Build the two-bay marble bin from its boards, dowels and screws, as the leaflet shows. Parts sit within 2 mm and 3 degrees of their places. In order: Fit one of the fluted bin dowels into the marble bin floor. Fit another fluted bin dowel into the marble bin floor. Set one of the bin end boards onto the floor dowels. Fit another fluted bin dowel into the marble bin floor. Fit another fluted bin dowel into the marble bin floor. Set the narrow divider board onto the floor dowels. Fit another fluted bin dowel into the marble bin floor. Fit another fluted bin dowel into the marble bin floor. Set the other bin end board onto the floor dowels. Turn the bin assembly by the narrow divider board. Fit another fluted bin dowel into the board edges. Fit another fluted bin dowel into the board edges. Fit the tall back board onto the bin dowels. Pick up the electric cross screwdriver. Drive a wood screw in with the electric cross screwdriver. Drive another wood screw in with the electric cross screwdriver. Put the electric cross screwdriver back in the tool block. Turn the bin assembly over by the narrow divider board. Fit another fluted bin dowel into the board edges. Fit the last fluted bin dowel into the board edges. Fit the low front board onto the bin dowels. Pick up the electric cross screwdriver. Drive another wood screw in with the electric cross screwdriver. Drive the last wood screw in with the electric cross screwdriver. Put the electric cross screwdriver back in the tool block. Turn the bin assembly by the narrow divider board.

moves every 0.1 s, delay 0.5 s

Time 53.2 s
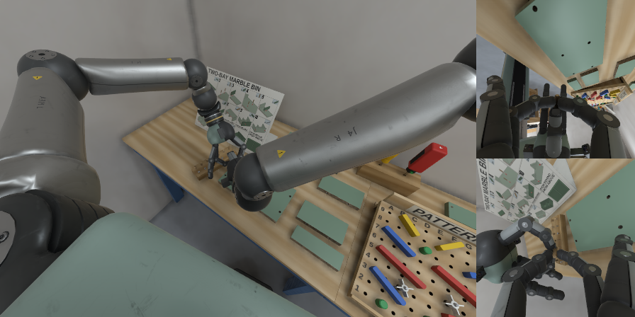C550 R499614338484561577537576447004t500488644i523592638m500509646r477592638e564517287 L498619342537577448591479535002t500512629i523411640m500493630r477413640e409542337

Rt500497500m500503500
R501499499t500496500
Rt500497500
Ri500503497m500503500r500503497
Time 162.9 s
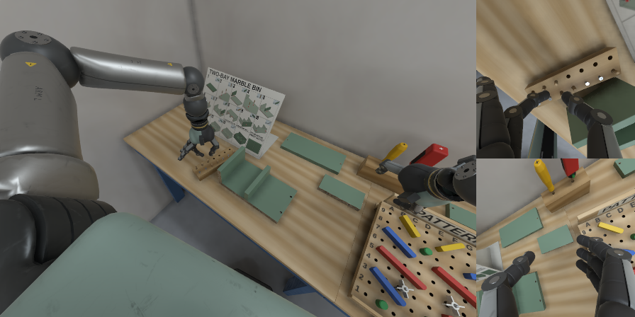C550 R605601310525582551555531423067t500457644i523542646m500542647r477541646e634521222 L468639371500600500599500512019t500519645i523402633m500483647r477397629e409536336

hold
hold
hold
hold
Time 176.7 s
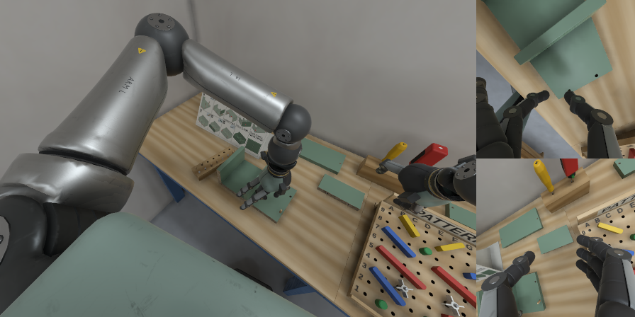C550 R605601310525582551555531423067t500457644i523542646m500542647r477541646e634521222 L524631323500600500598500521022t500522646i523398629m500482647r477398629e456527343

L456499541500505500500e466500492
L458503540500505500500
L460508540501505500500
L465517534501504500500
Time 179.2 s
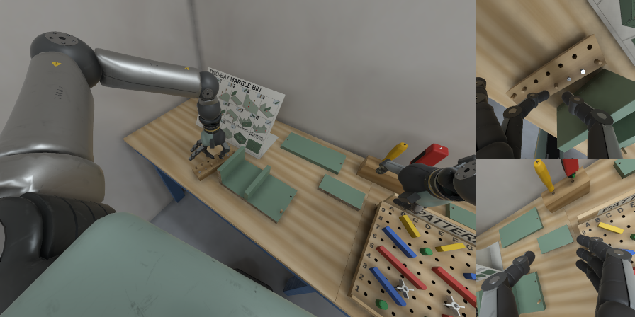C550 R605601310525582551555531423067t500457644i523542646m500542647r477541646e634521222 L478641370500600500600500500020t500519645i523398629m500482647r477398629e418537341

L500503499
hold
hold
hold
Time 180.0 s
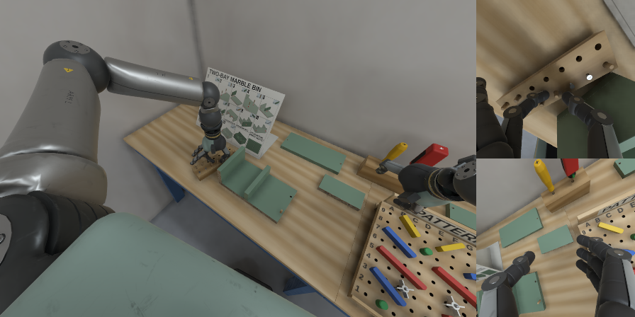C550 R605601310525582551555531423067t500457644i523542646m500542647r477541646e634521222 L478648370500600500600500500020t500519645i523398629m500482647r477398629e419539341

Lt500495500m500505500
Lm500505500
Lt500495500m500506500
Lt500499499m500504498
Lt500496498i500503503m500508496r500503503
Lt500494497i500506505m500510494r500506505
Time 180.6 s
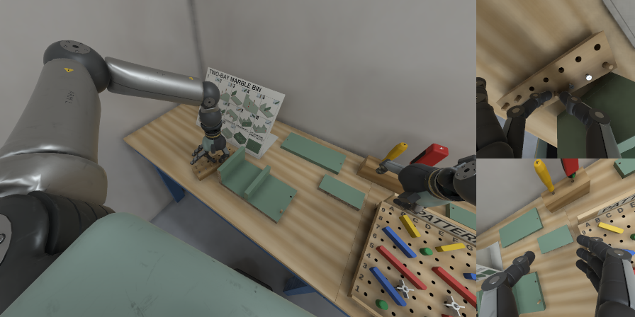C550 R605601310525582551555531423067t500457644i523542646m500542647r477541646e634521222 L479648370500600500600500500009t500514645i523398629m500488647r477398629e419539341

Li500506505m500509496
Lt500493497i500506505m500509496r500506505
L499498499i500506505r500506505
L499492499i500507505r500507505
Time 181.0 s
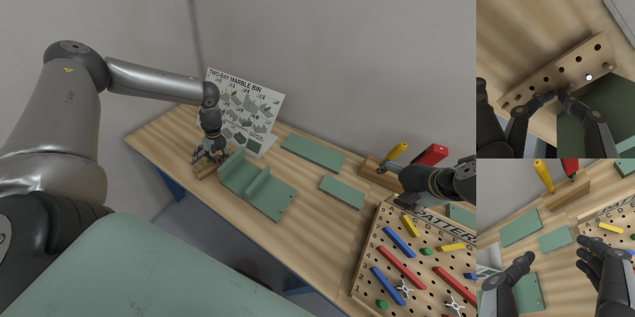C550 R605601310525582551555531423067t500457644i523542646m500542647r477541646e634521222 L479647370500600500600500500005t500512645i523398629m500490648r477398629e419539341

L500486499
L500482499i500507504r500505503
L500479499i500507504r500506504
L501472499i500507504r500507504
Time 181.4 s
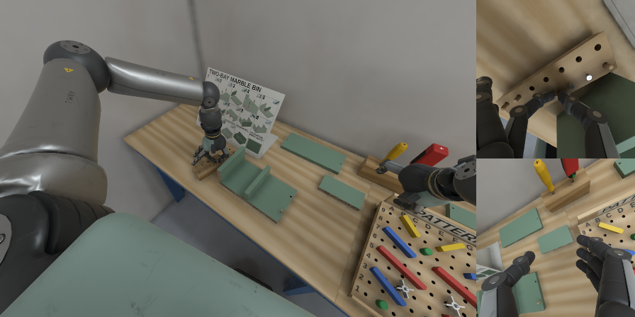C550 R605601310525582551555531423067t500457644i523542646m500542647r477541646e634521222 L479648370500600500600500500004t500512645i523404634m500491646r477404635e419539341

L504465497500499500500i500507504
L514457491500497500500i500506503r500502501
L526454485500496501500i500505502r500502501e517476500
L539464479500496501500e529477504
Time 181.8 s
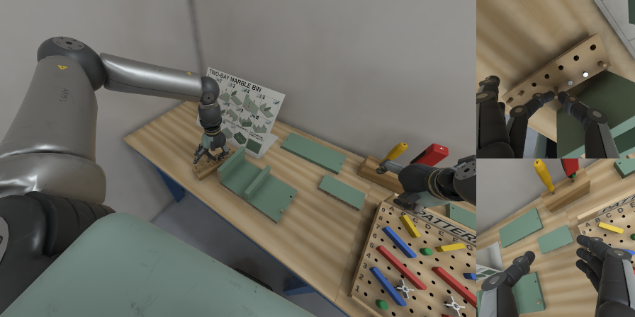C550 R605601310525582551555531423067t500457644i523542646m500542647r477541646e634521222 L478643370500600500600500500003t500512644i523411639m500491646r477411639e418537340

L548479474500495500500e540477505
L553493471499495500500e546483506
L553503472500495500500e549494507
L553510471500494500500
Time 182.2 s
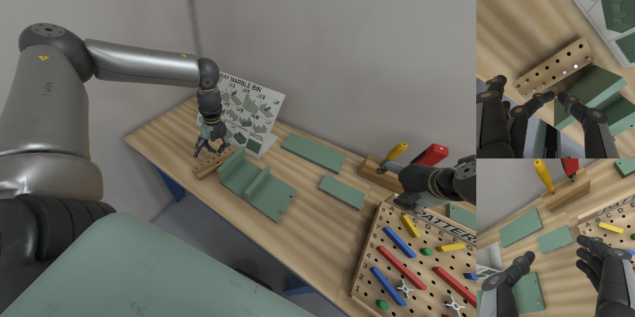C550 R605601310525582551555531423067t500457644i523542646m500542647r477541646e635521221 L483625368501600500600499503003t500512644i523419644m500491646r477417643e420528339

L552513471500494500500
L551515472500494500500
L552516472500495500500
L551517473500495499500
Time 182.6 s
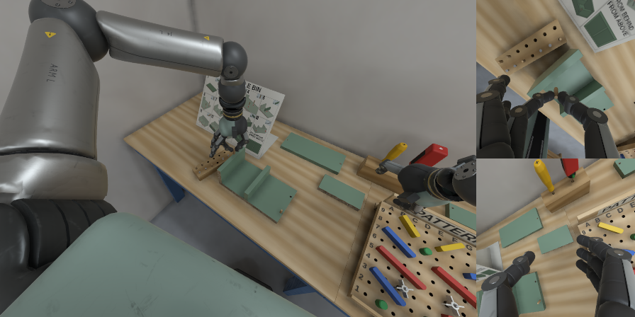C550 R605601310525582551555531423067t500457644i523542646m500542647r477541646e634521222 L503618357500600500600500510003t500512644i523422645m500491646r477418644e437521341

L549519474500496499500
L542524477501497499500e548517491
L533527482501497499500
L517525490
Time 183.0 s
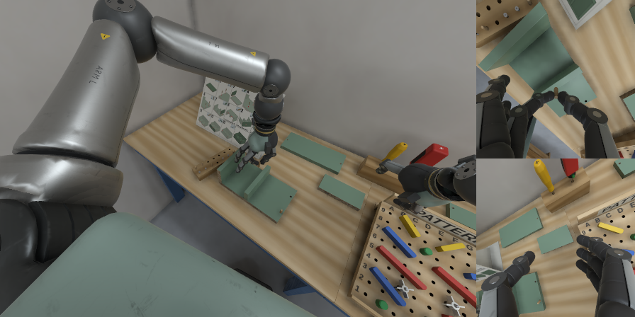C550 R605601310525582551555531423067t500457644i523542646m500542647r477541646e634521222 L526624344499600500598501519003t500512644i523422645m500491646r477418644e460526342

L505519496
L499510500
L498502500500500500500
hold
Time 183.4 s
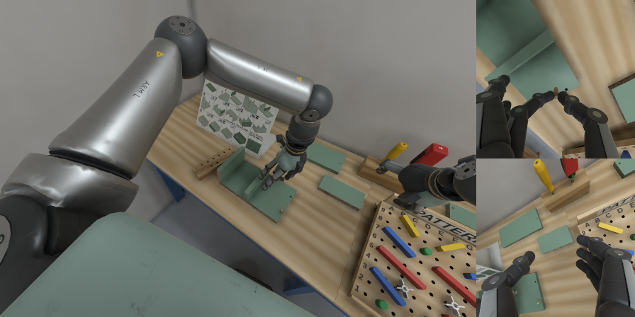C550 R605601310525582551555531423067t500457644i523542646m500542647r477541646e634521222 L546634333499600500597500524003t500512644i523422645m500491646r477418644e480533339

L499499499
hold
hold
L497499500
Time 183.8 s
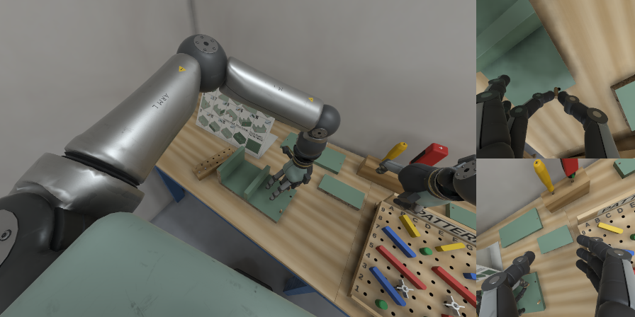C550 R605601310525582551555531423067t500457644i523542646m500542647r477541646e634521222 L550641331500600500597500526003t500512644i523422645m500491646r477418644e482537338

L497499500
hold
hold
L502502496
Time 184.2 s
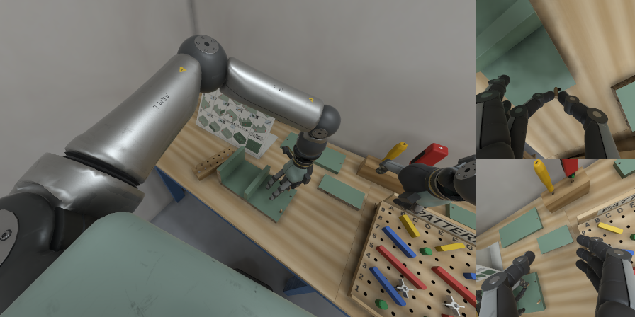C550 R605601310525582551555531423067t500457644i523542646m500542647r477541646e634521222 L550641331500600500597500526003t500512644i523422645m500491646r477418644e482537339

L506505492
L507506490
L506505491
L503504495
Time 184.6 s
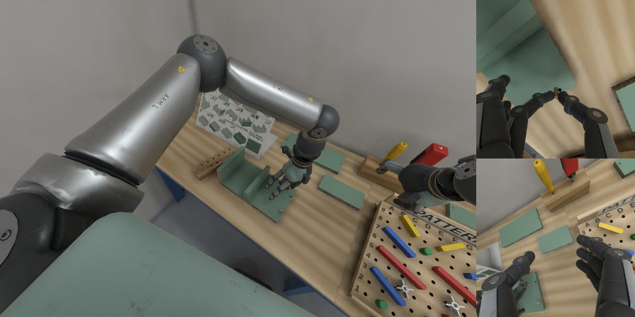C550 R605601310525582551555531423067t500457644i523542646m500542647r477541646e634521222 L549641331500600500597500526003t500512644i523422645m500491646r477418644e482537339

L500502498
hold
hold
hold
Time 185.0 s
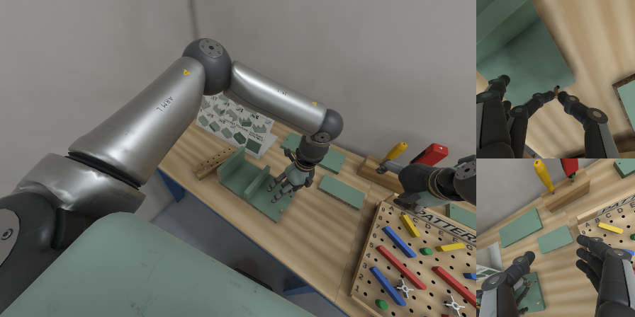C550 R605601310525582551555531423067t500457644i523542646m500542647r477541646e634521222 L552643328500600500597500526003t500512644i523422645m500491646r477418644e486539337

L499499500
L499501501
L499503502
L498504502
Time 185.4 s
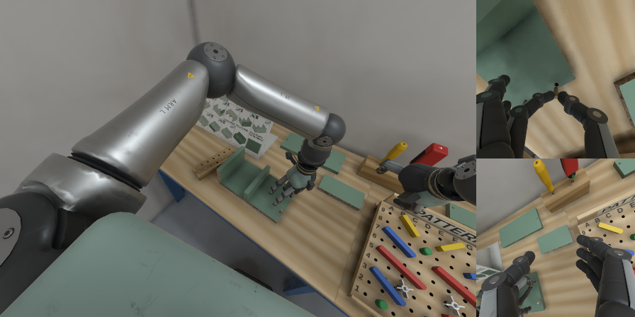C550 R605601310525582551555531423067t500457644i523542646m500542647r477541646e634521222 L552644327500600500597500526003t500512644i523422645m500491646r477418644e486539337

L498504500
L499503499
L499502499
L498501500
L498502500i500501501m500508497r500502500
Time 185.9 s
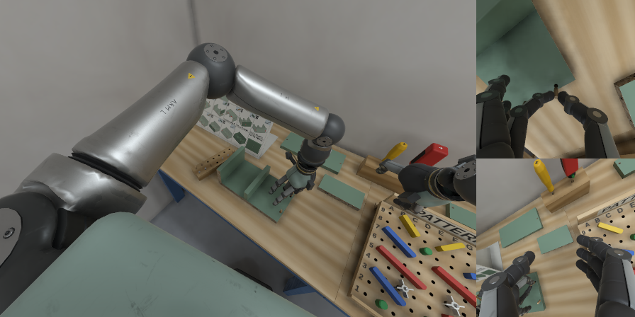C550 R605601310525582551555531423067t500457644i523542646m500542647r477541646e634521222 L553645328500600500597500526003t500512644i523422645m500491646r477418644e486540337

hold
L499502499
L499502499r500502501
hold
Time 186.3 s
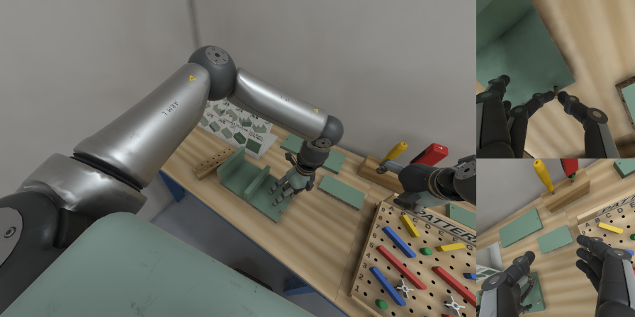C550 R605601310525582551555531423067t500457644i523542646m500542647r477541646e634521222 L553647328500600500597500526003t500512644i523422645m500491646r477418644e486541337

L499502500
L499503500
L499499500
hold
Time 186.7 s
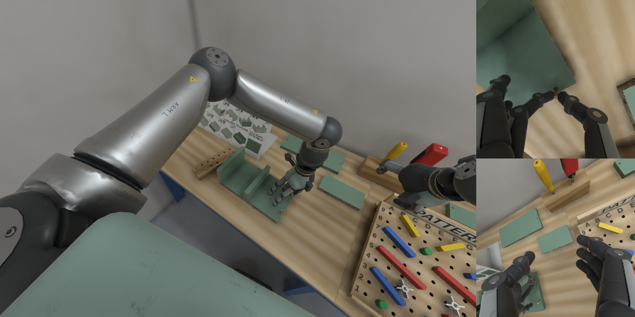C550 R605601310525582551555531423067t500457644i523542646m500542647r477541646e634521222 L553648328500600500597500526003t500512644i523422645m500491646r477420644e487541337

hold
hold
hold
hold
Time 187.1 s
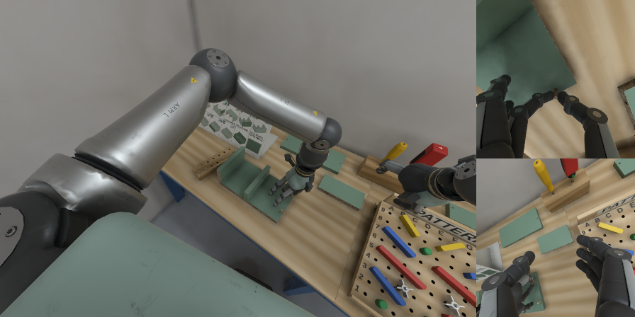C550 R605601310525582551555531423067t500457644i523542646m500542647r477541646e634521222 L553648328500600500597500526003t500511644i523423645m500491646r477422645e487542337

hold
Lt500497499m500505498
L499499499500501500500t500501500m500501500
Lm500499500
L498499499500500500500t500501500
L498495499500499499500t500501500m500499500
L497490499t500501500m500499500
